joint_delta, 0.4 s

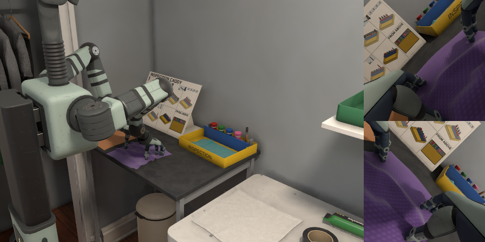R joints 99 -8 52 98 52 35 14, 457 60 14, 1 12 -99, 100 4 1, 54, tips 13 8 107, 17 69 108, 3 80 106, -11 82 102. L joints 116 24 7 121 -3 40 -22, 454 217 13, 2 -12 -99, -100 -2 -2, 73, tips 12 2 106, 17 -80 107, 3 -87 105, -11 -85 102. Torso joints 780. Base. Camera -347 -1096 757, 60 70 -38, 76 -65 0

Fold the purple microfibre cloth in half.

R498499498501502503503464t501525495i500489497m500485499r500493500 L497501499502497505497441t503456492i499525497m500520499r500506500 T499 B500500500
